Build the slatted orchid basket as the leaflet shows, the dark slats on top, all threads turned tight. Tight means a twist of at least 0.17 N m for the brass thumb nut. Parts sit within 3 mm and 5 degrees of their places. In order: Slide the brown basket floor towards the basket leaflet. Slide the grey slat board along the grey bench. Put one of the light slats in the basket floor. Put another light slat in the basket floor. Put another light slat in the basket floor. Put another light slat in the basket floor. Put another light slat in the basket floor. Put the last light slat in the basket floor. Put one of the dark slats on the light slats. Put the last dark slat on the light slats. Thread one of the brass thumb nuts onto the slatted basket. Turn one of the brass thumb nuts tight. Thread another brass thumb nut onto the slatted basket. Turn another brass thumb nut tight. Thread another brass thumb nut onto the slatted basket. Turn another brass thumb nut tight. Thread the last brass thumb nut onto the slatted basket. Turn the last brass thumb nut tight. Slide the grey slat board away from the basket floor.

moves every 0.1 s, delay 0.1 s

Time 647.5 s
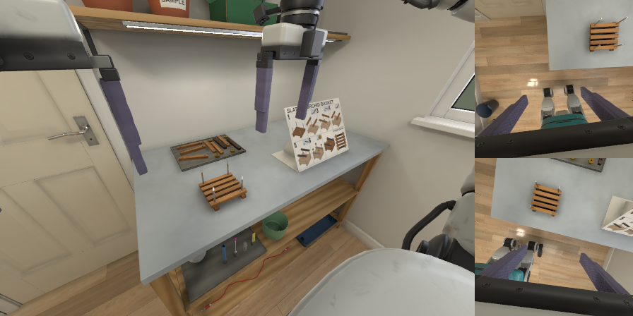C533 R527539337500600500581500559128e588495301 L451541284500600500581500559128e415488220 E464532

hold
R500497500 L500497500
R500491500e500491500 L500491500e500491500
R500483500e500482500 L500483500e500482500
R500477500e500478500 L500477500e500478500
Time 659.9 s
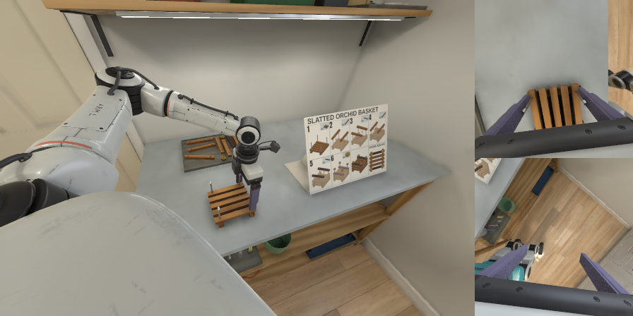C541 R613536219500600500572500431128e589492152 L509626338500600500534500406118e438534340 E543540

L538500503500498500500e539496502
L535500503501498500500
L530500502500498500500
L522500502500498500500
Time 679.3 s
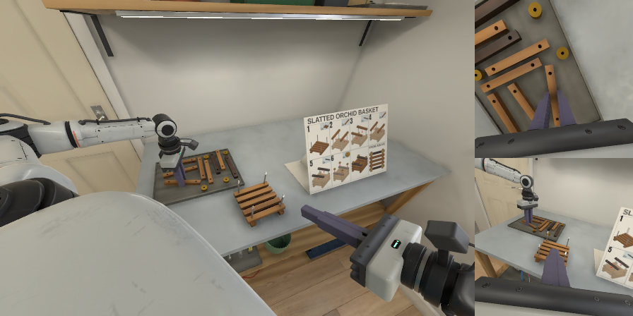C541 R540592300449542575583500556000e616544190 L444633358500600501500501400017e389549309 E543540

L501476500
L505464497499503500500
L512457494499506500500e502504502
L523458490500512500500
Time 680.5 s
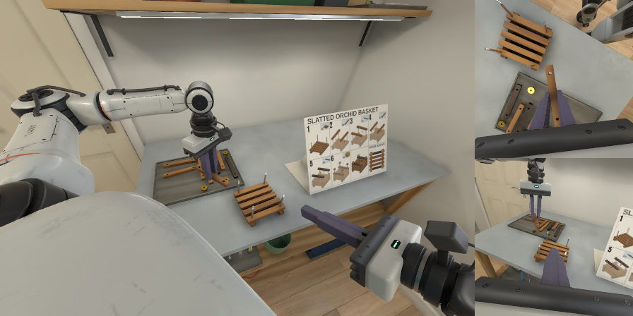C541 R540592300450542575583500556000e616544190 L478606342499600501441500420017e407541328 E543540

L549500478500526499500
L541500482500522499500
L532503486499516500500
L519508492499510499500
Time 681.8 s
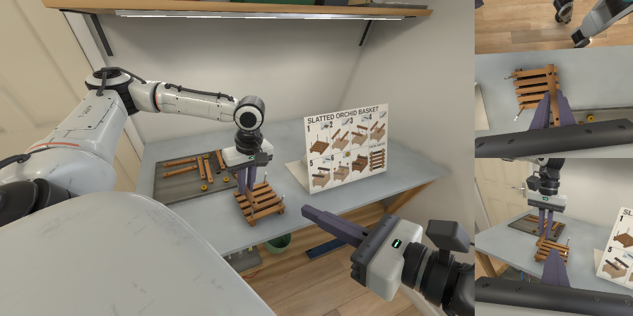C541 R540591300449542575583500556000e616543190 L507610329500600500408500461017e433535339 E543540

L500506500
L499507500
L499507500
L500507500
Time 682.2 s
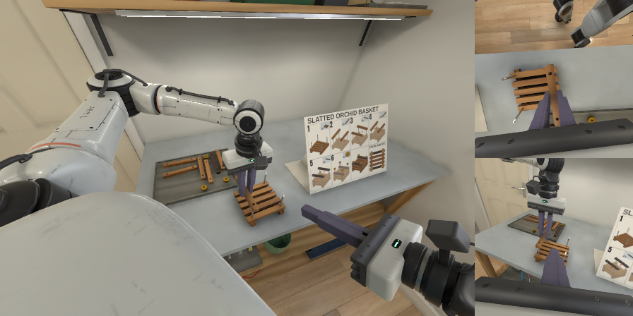C541 R540591300449542575583500556000e616543190 L507612329500600500408500461017e433536339 E543540

L500506500
L500504500
L500501500
hold
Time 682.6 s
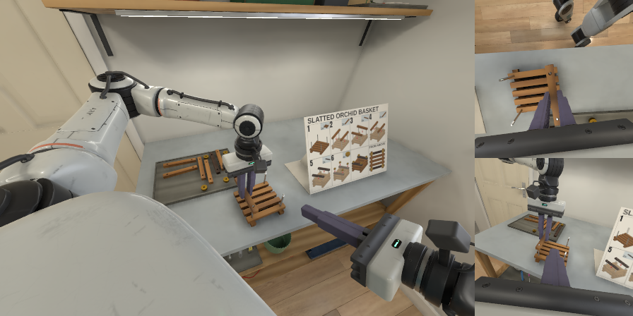C541 R540591300449542575583500556000e616543190 L507615329500600500408500461017e433537339 E543540

hold
L500513500
L500527500
L500530500e505506502
L500525500
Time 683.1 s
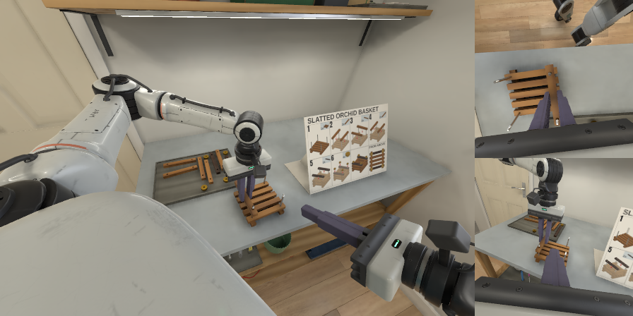C541 R540591300449542575583500556000e616543190 L507620329500600500408500461017e434539340 E543540

L500516500
L500507500500501500513
hold
L500500500500500500500
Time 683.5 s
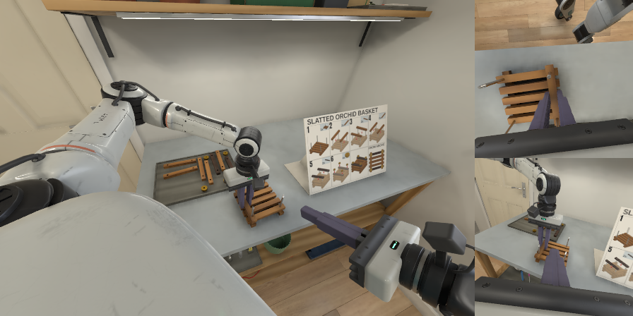C541 R540593300449542575583500556000e616545190 L507629329500600500408500462017e435542340 E543540

hold
hold
L500500500
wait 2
L500488500
L498475501500499500500
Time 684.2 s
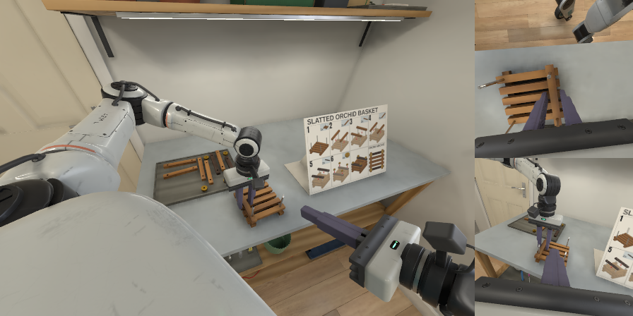C541 R540592300449542575583500556000e616544190 L507629329500600500407500462030e435542340 E543540

L492463505500495500500
L484457510500489500500
L471463518500481500500
L460474525500474500500
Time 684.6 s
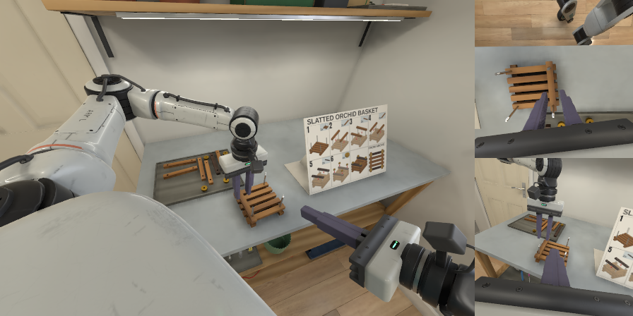C541 R540592300449542575583500556000e616544190 L503614331500600501411500454030e429538338 E543540

L452486530499470500500
L450494532499468501500
L449499532500467501500
L449500533501466501500
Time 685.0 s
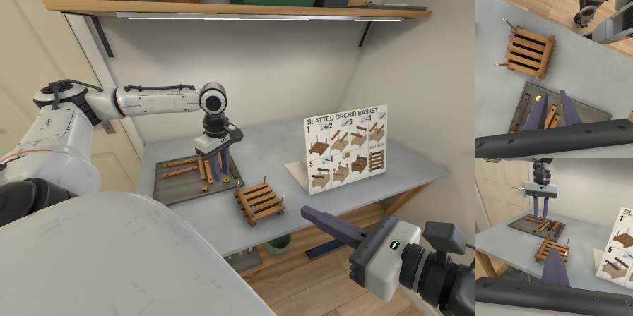C541 R540592300449542575583500556000e616544190 L484606344501600500439500421030e410540329 E543540

L448501533500466501500
L448501532500467501500
L449501532500467501500e482510481
L450502532501467501500e487510485
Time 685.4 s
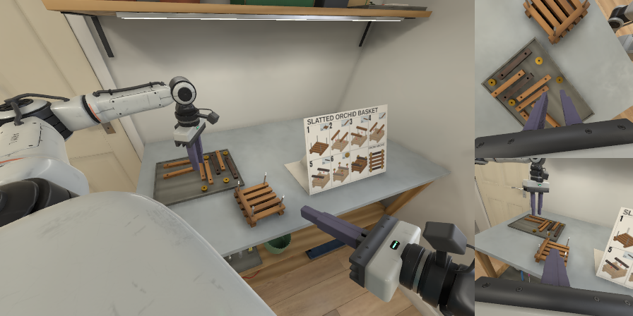C541 R540592300449542575583500556000e616544190 L462606358500600500485500401030e397545319 E543540

L454512529501471501500e490507488
L461524525500475501500e495505491
L473535518500482501500
L485540511501490500500
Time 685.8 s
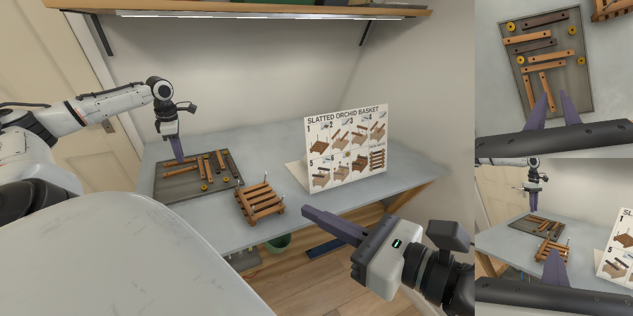C541 R540591300449542575583500556000e616543190 L442611371500600499530499405030e393547314 E543540

L493535504501496500500
L497524502
L500513501
L501505500
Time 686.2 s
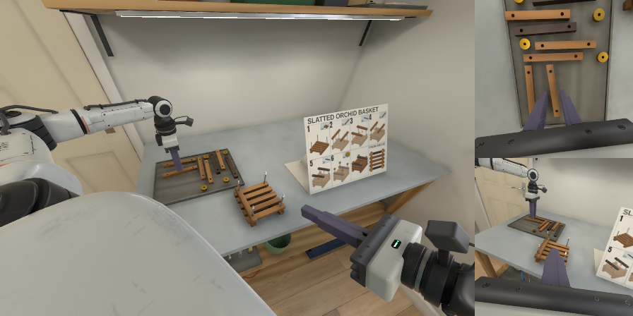C541 R540592300449542575583500556000e616544190 L437626374500600500539499408030e393547314 E543540

hold
hold
hold
L500506500
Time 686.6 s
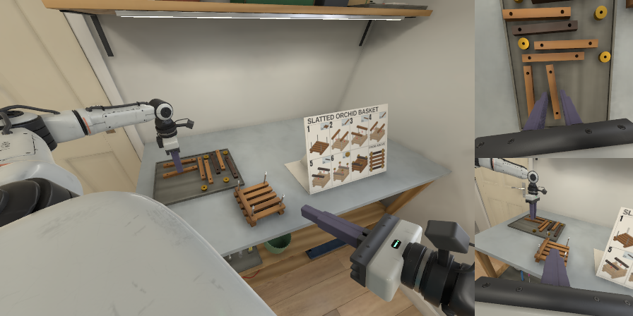C541 R540592300449542575583500556000e616544190 L437627374500600500539500408030e393547314 E543540

L500512500
L500513500500500501500
L500511500
L500507500
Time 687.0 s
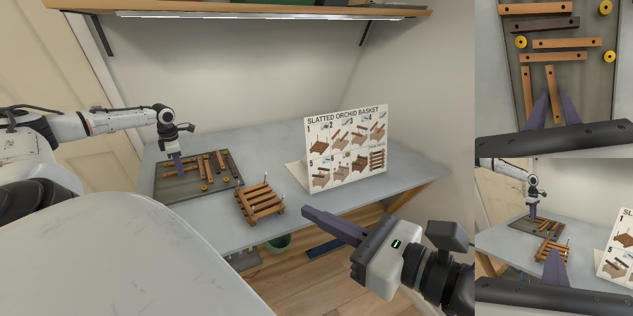C541 R540592300449542575583500556000e616544190 L437631374500600500539500408030e393547315 E543540

L500503500
hold
hold
L500500500500500500470
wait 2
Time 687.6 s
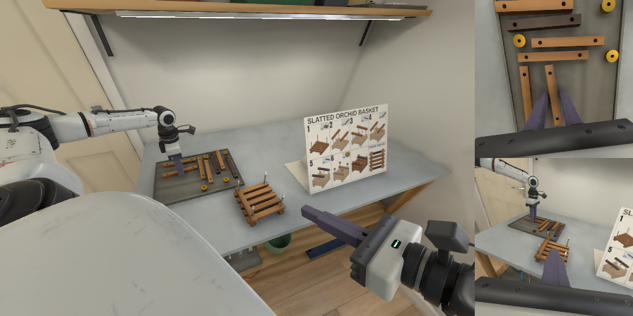C541 R540592300449542575583500556000e616544190 L437633374499600500539500408030e394547316 E543540

hold
hold
hold
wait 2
L500488500
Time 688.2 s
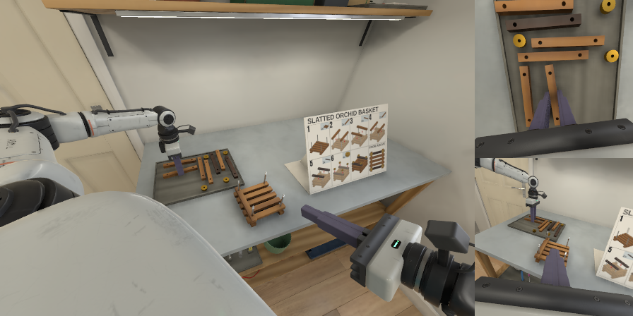C541 R540592300449542575583500556000e616544190 L437633374499600500539500408017e394547316 E543540

L501475499500499500500
L507462497500496500500
L514455495500493500500
L527457491500488500500
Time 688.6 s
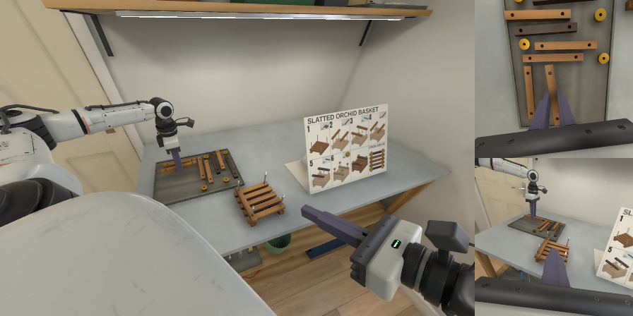C541 R540592300449542575583500556000e616544190 L439623373500600500541500409017e393547314 E543540

L539465487499483500500
L548476484499478500500
L553486482499475500500
L556494481500474500500
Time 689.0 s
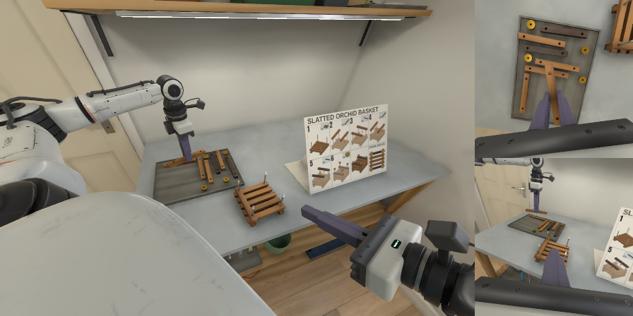C541 R540592300449542575583500556000e616544190 L454607368499600500562501422017e397545319 E543540

Re501500500 L557498480500473499500e529487523
L557500480500473499500e532485522
L557500480500473499500
L557500481500473499500
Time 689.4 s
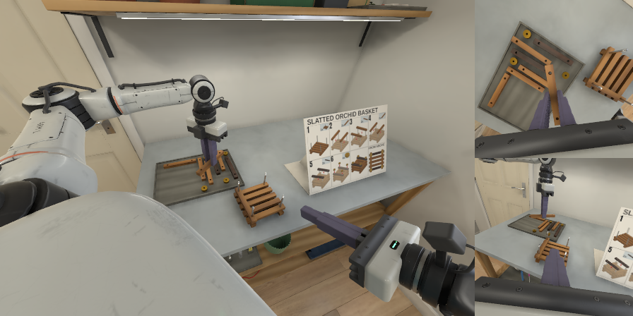C541 R540592300449542575583500556000e616545190 L479606359499600500588501452017e410540330 E543540

L558500481500472499500
L557500481500472499500e549489517
L557500480500473499500e550488513
L557500481500473499500e550489509
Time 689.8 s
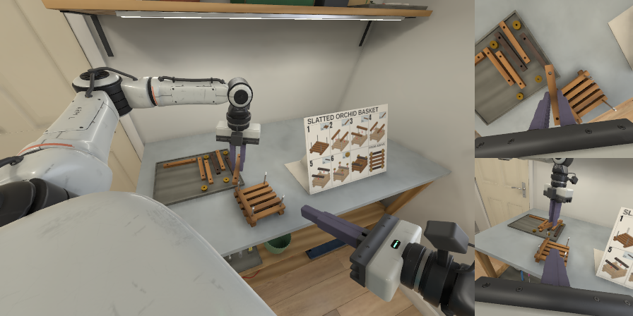C541 R540592300450542575583500556000e616544190 L504606350499600500600501491017e430535338 E543540

L554500481500474499500
L546501484500478499500
L536502488500483499500
L522508493500490499500
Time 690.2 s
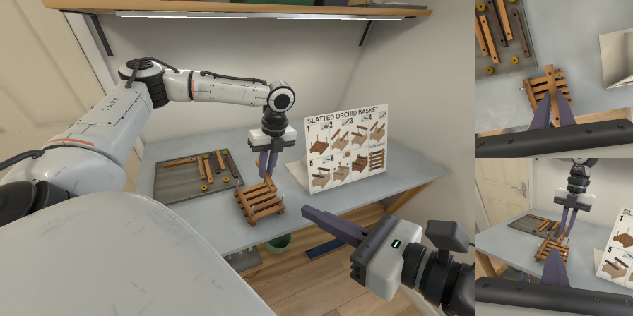C541 R540592300449542575583500556000e616544190 L526606342499600500596501528017e452531341 E543540

L510512497500495499500
L503509499
L501504500
L500501500
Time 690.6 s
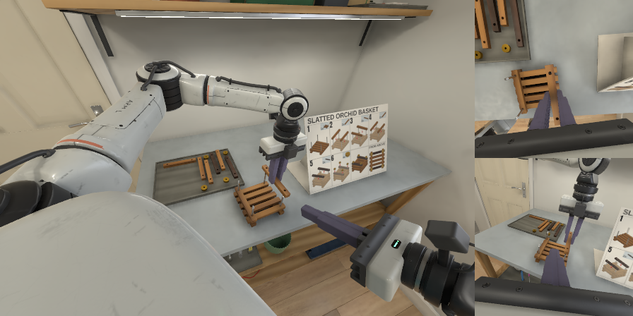C541 R540592300449542575583500556000e616544190 L533610340500600500592501538017e459533341 E543540

hold
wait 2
L500501499
L500504499
L499506499
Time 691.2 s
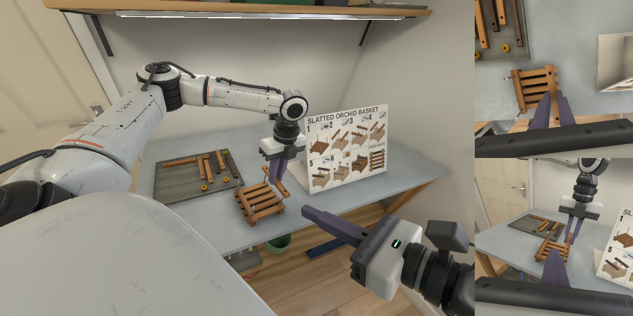C541 R540592300449542575583500556000e616544190 L533610340500600500592500538017e458533341 E543540

L500507500
L500507500
L500507500
L500506500
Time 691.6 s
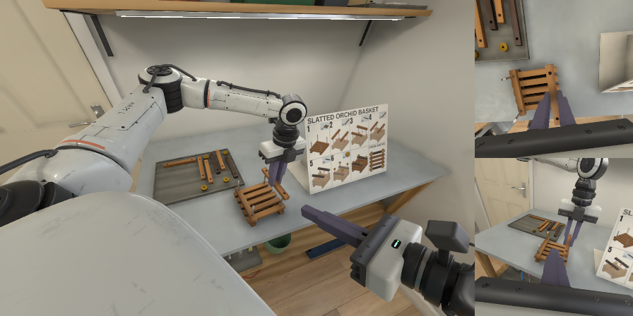C541 R540592300449542575583500556000e616544190 L533613340500600500593500538017e459534341 E543540

L500504500
hold
hold
hold
